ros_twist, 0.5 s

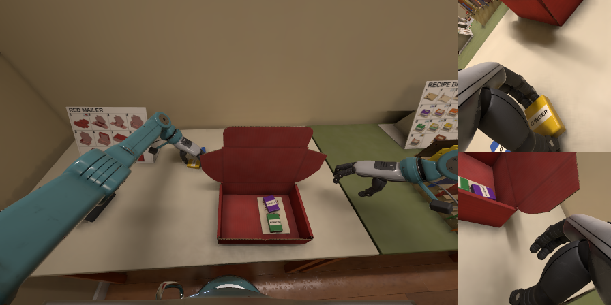R 398 -381 118, 4 5 -100, 64 77 7, 59, tips 15 10 124, 21 84 125, 4 84 125. L 573 149 15, 3 -1 -100, 16 99 -1, 51, tips 15 -10 124, 21 -76 125, 4 -77 125. Base. Head 0 48. Camera 138 0 566, 67 0 -74, 0 -100 0

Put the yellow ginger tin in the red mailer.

right_twist: {linear: {x: 0.000, y: 0.000, z: 0.000}, angular: {x: 0.00, y: 0.00, z: 0.00}}
right_gripper: {position: 0.060}
right_thumb: {thumb_x: 0.000, thumb_y: 0.000, thumb_z: 0.000}
right_index: {index_x: 0.000, index_y: 0.000, index_z: 0.000}
right_middle: {middle_x: 0.000, middle_y: 0.000, middle_z: 0.000}
left_twist: {linear: {x: -0.031, y: 0.006, z: 0.127}, angular: {x: 0.01, y: 0.00, z: 0.04}}
left_gripper: {position: 0.036}
left_thumb: {thumb_x: 0.000, thumb_y: 0.000, thumb_z: 0.000}
left_index: {index_x: 0.000, index_y: 0.000, index_z: 0.000}
left_middle: {middle_x: 0.000, middle_y: 0.000, middle_z: 0.000}
cmd_vel: {linear: {x: 0.000, y: 0.000}, angular: {z: 0.000}}
head: {pan: 0.00, tilt: 0.00}
